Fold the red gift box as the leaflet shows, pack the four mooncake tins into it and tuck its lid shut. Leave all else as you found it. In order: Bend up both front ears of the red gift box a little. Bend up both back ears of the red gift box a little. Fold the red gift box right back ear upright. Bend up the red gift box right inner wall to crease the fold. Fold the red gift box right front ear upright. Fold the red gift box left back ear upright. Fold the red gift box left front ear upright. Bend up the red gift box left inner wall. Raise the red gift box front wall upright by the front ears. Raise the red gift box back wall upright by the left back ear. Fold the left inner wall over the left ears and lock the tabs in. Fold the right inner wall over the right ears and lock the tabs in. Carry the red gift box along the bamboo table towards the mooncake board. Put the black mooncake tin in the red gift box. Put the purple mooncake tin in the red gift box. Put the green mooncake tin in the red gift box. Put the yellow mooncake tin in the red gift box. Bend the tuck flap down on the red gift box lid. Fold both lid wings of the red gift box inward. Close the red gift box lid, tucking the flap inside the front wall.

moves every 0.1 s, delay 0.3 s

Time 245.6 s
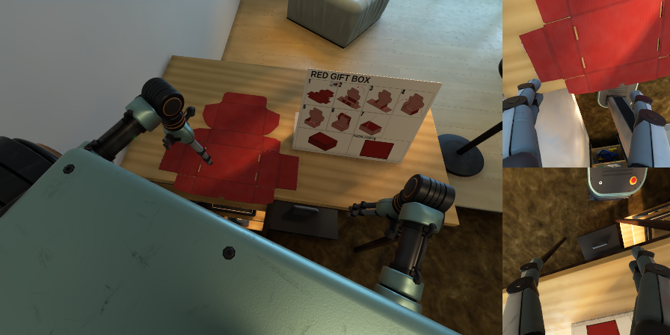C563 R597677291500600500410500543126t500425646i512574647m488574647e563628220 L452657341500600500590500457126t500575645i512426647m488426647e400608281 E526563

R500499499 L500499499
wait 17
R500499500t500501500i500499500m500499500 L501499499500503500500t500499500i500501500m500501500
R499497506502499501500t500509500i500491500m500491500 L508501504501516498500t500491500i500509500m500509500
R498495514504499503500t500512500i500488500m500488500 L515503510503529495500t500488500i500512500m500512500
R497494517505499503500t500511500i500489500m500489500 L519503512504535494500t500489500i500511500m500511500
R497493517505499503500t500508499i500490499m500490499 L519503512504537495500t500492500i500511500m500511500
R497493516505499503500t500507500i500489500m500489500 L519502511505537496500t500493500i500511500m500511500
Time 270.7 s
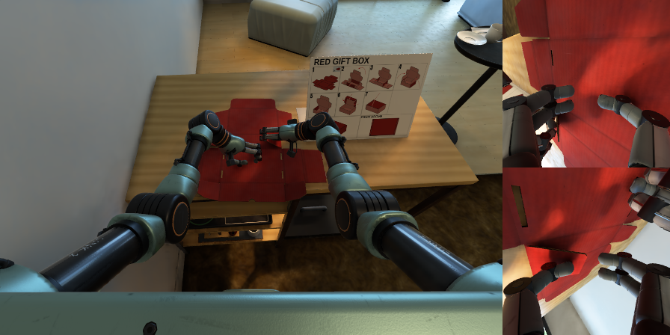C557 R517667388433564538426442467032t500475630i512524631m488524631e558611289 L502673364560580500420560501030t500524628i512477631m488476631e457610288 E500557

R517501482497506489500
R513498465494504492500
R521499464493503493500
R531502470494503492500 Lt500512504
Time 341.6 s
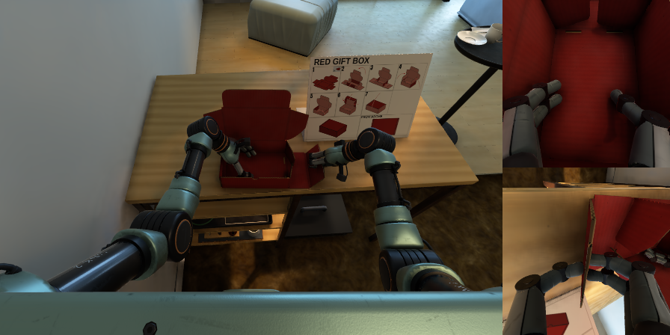C557 R556669359457586528410459487000t500489628i512508630m488505629e578624264 L501674362557582506500507400073t500545645i512455646m488455646e458615281 E500557

R489485500 Lt500502500
R491480500
R489478500500500501500 Lm500492500
R485479500t500505499m500491493
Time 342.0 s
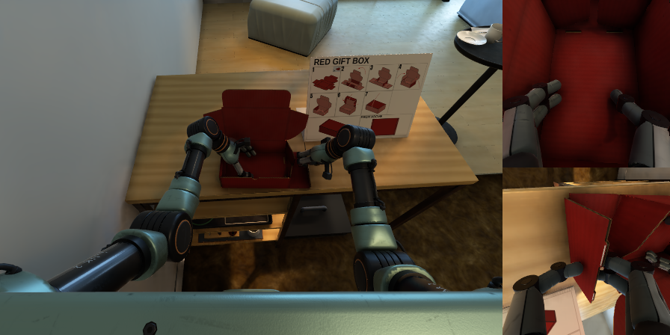C557 R549667359468590530405470491004t500487628i512508631m488509632e567626264 L501674362557582506500507400073t500545645i512455646m488455647e458615280 E500557

R481479501 Lt500501501
R478481501t500509496i500499499
R476485501t500509496i500497498m500498499 Lm500492501
R477492501t500503499i500498499m500502503 Lt500502501
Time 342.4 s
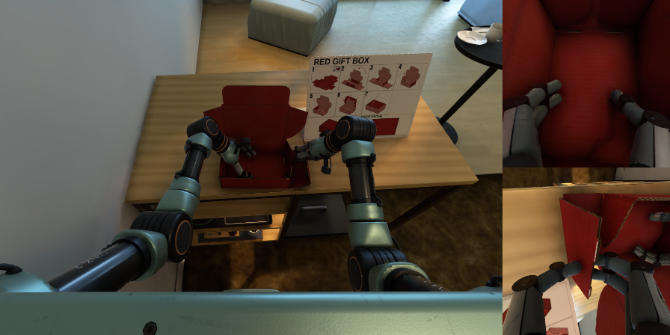C557 R546659359469590529405470491007t500484631i512508631m488508632e564626265 L500674362557582506500507400073t500546645i512455646m488455646e458615280 E500557

R480495502t500502499i500497499m500501503 Lm500493501
R488497501t500502499i500497499m500499501
R498500501t500503499i500497499m500498500 Lm500493501
R511502500
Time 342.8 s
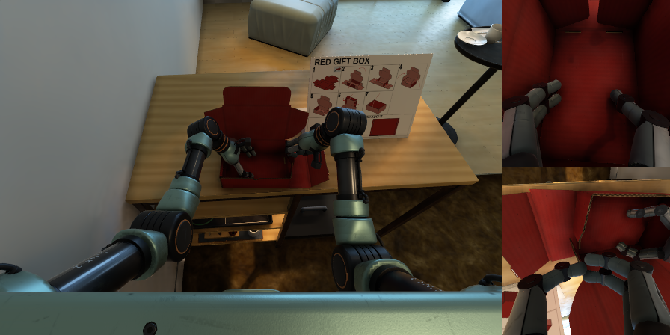C557 R536653359468590530405469491000t500492628i512506630m488503628e556625267 L501674362557582506500507400073t500545645i512455646m488454646e458615281 E500557

R513502500t500503499m500498499 Lm500494501
Rt500500501i500500501m500500501 Lt500503501
hold
L499500501500500500500
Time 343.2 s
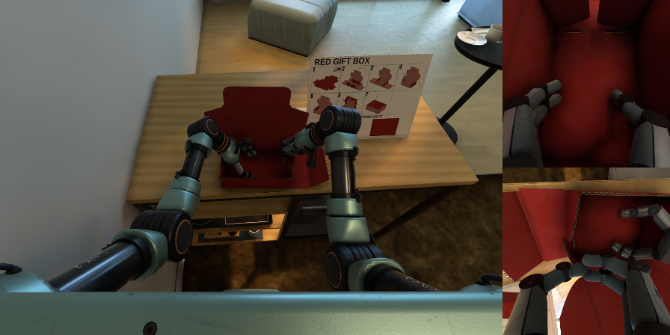C557 R535652359468590530405469491000t500493628i512503629m488502629e555625267 L501674362557582506500507400073t500545646i512455646m488455647e458615280 E500557

Lm500494500
hold
Lm500500499
Lt500499499m500502499
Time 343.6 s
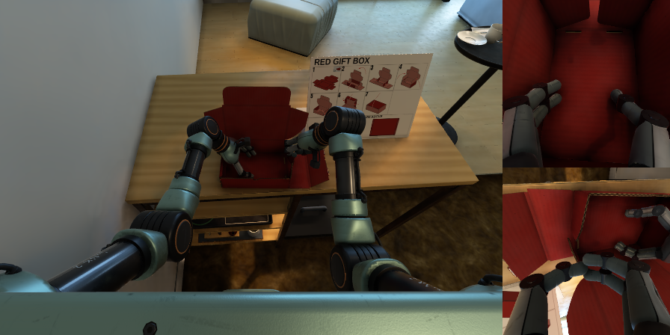C557 R537652359468590530405469491000t500493629i512504630m488503630e556625266 L501673361557582506500507400075t500546646i512455646m488453647e458615280 E500557

L500501497t500501499m500497499
R496498499 L500504496t500492499i500507500m500505500
R490497498 L498510493500501501500t500484498i500513499m500511500
R490497498 L498512492t500483499m500513500
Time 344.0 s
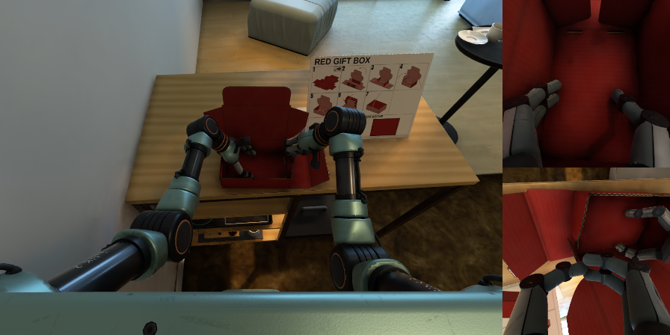C557 R537652358468590530405469491000t500493629i512504630m488503630e556625265 L501673361557582506500507400077t500547646i512455646m488451647e458615279 E500557

Lt500486499i500506500
R506502501 L498511496500500502500t500493500i500499500m500511500
R518504502 Lt500498500i500495500m500508500
R525505501500500501500 Lt500501501i500494501m500505501
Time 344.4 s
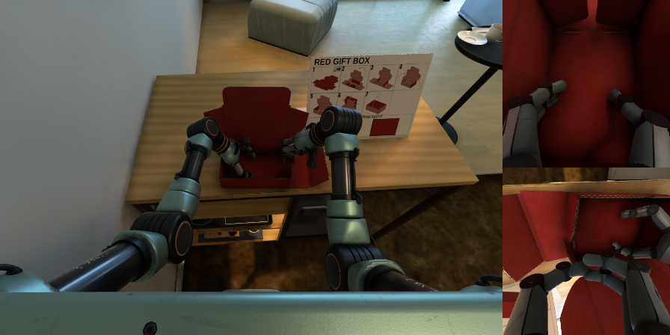C557 R534651358468590530405469491000t500493629i512504630m488503630e553625266 L501674361557582506499507400066t500541645i512465646m488451646e458616279 E500557

R527507500500499503500 Lt500502501i500494501m500504501
R526509500500499504500 Lt500502501
R522510500500499504500 Lt500503501i500497500m500502501
R515508500500499503500 Li500497500
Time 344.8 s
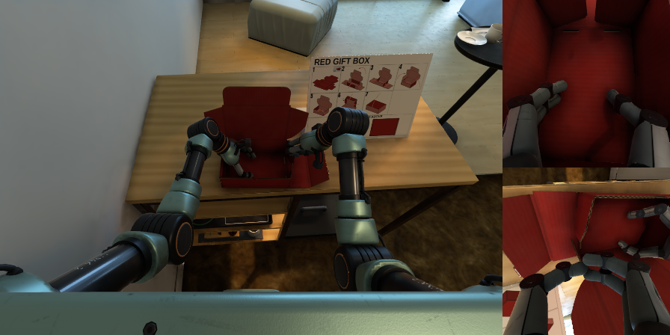C557 R540653358467590530406468491000t500493629i512504630m488503630e559625266 L501674361557582506499507400064t500539645i512463646m488453646e458616279 E500557

L498512496t500503501m500501501
Lt500504501
R499500500
Li500499500
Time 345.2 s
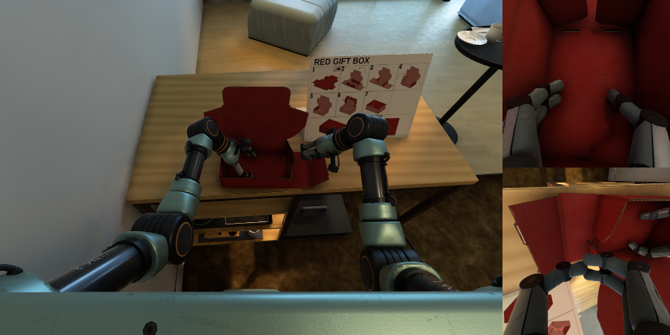C557 R549657358462588529408463489000t500493629i512504630m488503630e571625265 L501674361556582506499508400067t500540645i512459647m488454646e458616279 E500557

hold
Lm500499500
Rt500496500i500505500m500505500
Rt500489501i500513501m500514501
Rt500484502i500517501m500518501
Ri500514501m500515501 Li500499500
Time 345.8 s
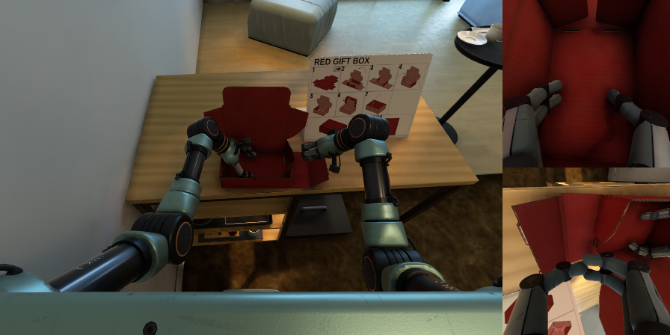C557 R550657358462588529408463489000t500493629i512504630m488503630e572625265 L501674361557582506500508400068t500541645i512457647m488455647e458616279 E500557

Ri500509500m500509500
Rt500497500
Rt500499499
hold
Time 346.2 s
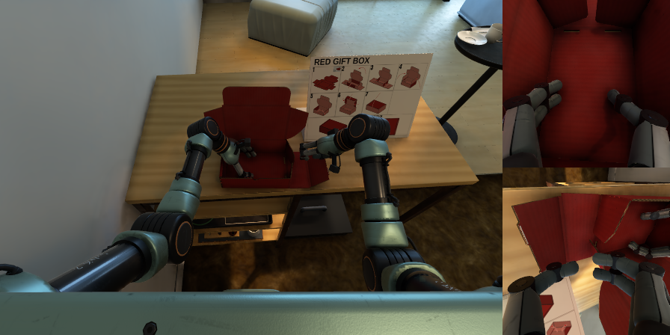C557 R550657358462588529408463489022t500479631i512518631m488518631e572625264 L501674361557582506499507400068t500541645i512457647m488454646e458616279 E500557

hold
R501497500
R506485500500499501500
R513474500500499502500
R520475501
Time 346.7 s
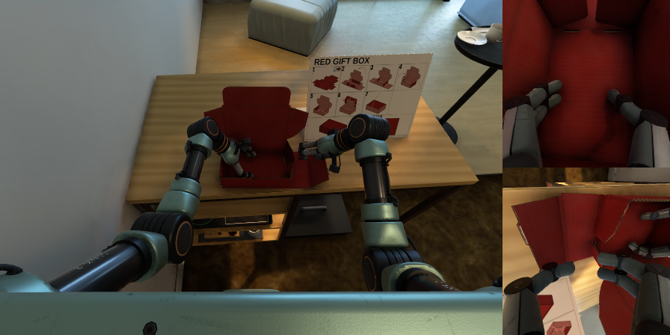C557 R550657358462588529408463489029t500476630i512522631m488522631e572625264 L501674361557582506499507400068t500541645i512456647m488454646e458616279 E500557

R526482501500500501500
R531492500
R534503499499500499500
R531521498496502494500
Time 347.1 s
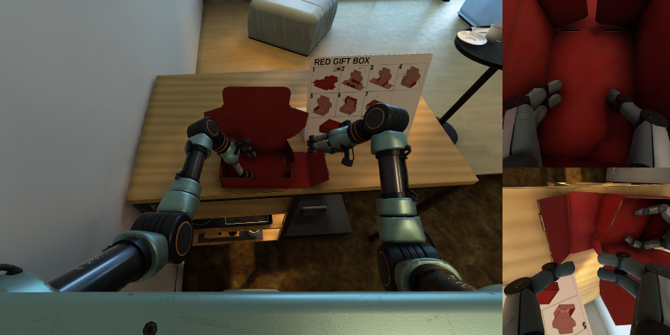C557 R556647358460587529408461488029t500476630i512522631m488522631e579623266 L501674361557582506499507400068t500541645i512456647m488454646e458616279 E500557

R526533497495503490500
R513523498497502493500
hold
hold
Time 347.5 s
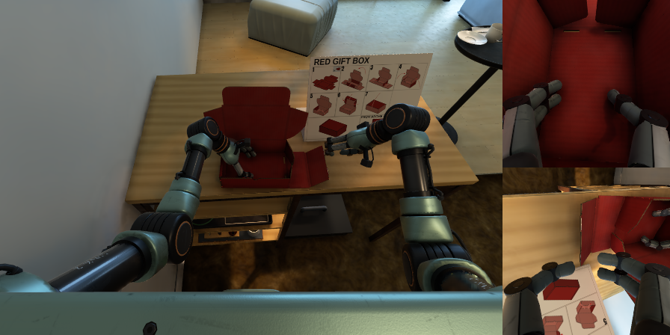C557 R571652358465590526406466491029t500476630i512522631m488522631e589620266 L500674361556582506499507400068t500541645i512456647m488454646e458616280 E500557

R498499501498502500500t500502500i500499500m500499500
R494499501490511505500t500506500i500495500m500495500
R489497501482521511500
R486496501479525513500t500502500i500498500m500498500
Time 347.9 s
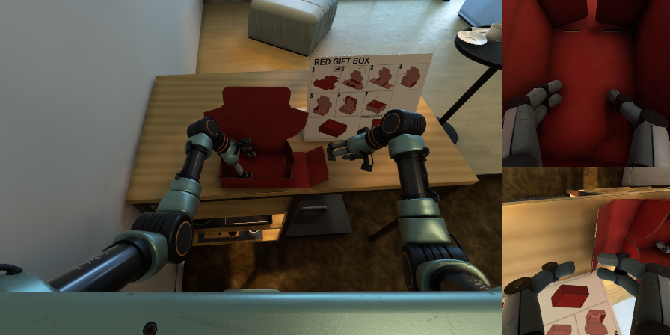C557 R573656357469592525405470493029t500476630i512522631m488522631e589620265 L501674361557582506499507400068t500541645i512456647m488454646e458616279 E500557

R486497501478526513500t500504497i500496498m500496498
R487498501478525512500t500501500i500498500m500498500
R486499501478526513500t500502498i500496498m500496498
R486501501478526513500t500507496i500492497m500492497
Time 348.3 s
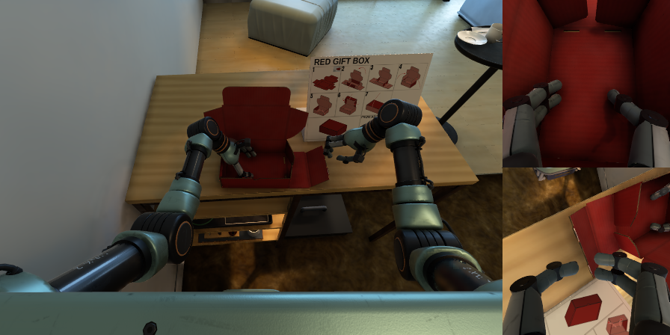C557 R568655357460591512415459531020t500481630i512519631m488518631e586618272 L501674361557582506499507400068t500541645i512456647m488454646e458616279 E500557

R485503500477526513500t500501500i500498500m500498500
R483506501478526513500t500498502i500502502m500502502
R482511502479526513500
R481515502478526513500
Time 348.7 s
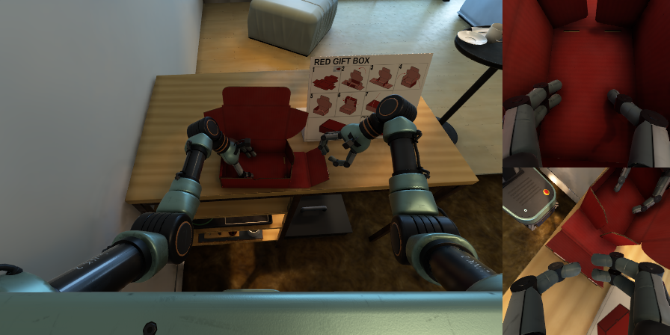C557 R562655357445584500444463574010t500486626i512513628m488513628e585615278 L501674361557582506499507400068t500541645i512456647m488454646e458616279 E500557

R479519502479525512500
R474526501483520510500m500501500
R471532500488514507500
R476523501494508503500
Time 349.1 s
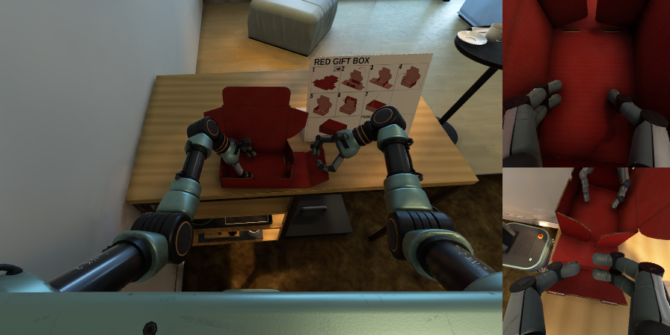C557 R554660357429571499484486598016t500483629i512516631m488516631e583614280 L501674361557582506499507400068t500541645i512456647m488454646e458616279 E500557

R483510501
R485503500
R484500500
R483500500
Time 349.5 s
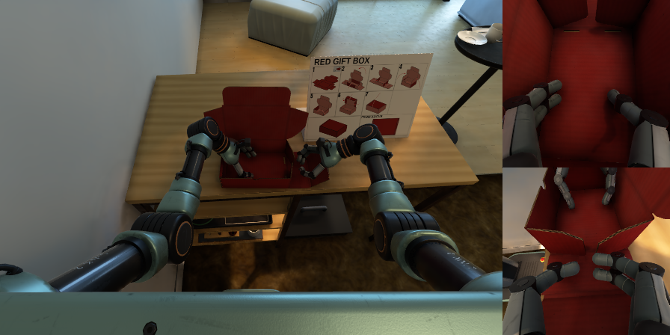C557 R543671358423564502503500600017t500482629i512516631m488516631e578615280 L501674361557582506499507400068t500541645i512456647m488454646e458616279 E500557

R484500500
R484500500
R484499501
R490500501
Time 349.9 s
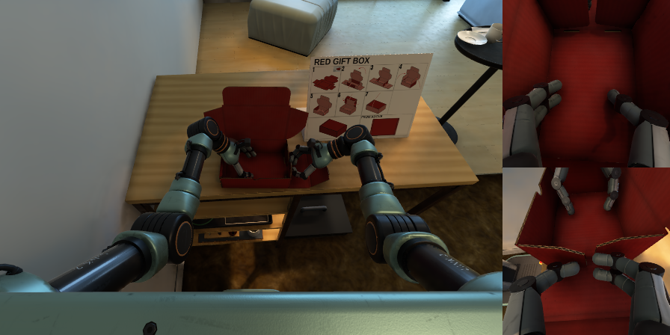C557 R536671358423564502503500600017t500482629i512516631m488516631e574617279 L501674361557582506499507400068t500541645i512456647m488454646e458616279 E500557

R497500500
R505500500
R511500500
R514499500
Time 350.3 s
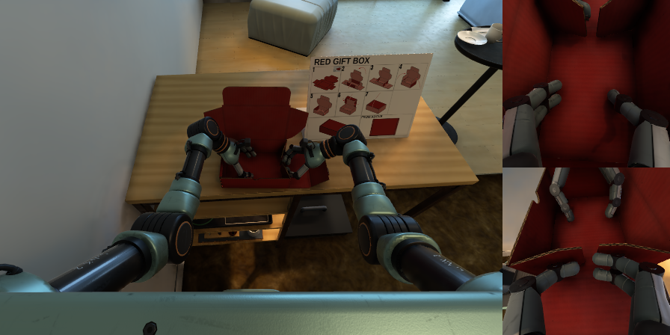C557 R531671358424564502503500600017t500482629i512516631m488516631e570617279 L501674361557582506499507400068t500541645i512456647m488454646e458616279 E500557

R515500500
R509500500
hold
hold
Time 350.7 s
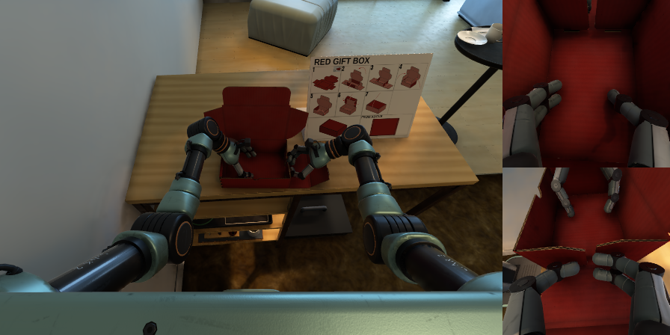C557 R536671358423564502503500600017t500482629i512516631m488516631e573617279 L501674361557582506499507400068t500541645i512456647m488454646e458616279 E500557

hold
hold
R514486501505495497500t500494500i500506500m500506500
R526472502511489494500
R525472502516483492500
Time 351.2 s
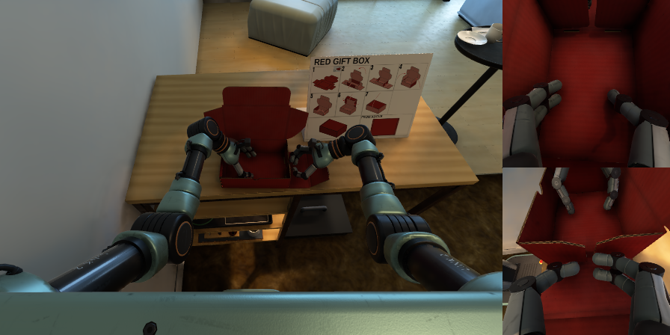C557 R537671358423564502503500600017t500482629i512516631m488516631e574617279 L501674361557582506499507400068t500541645i512456647m488454646e458616279 E500557

R517479500519479490500
R514481500521477489500
R512483499521477489500
R512483500521477488500
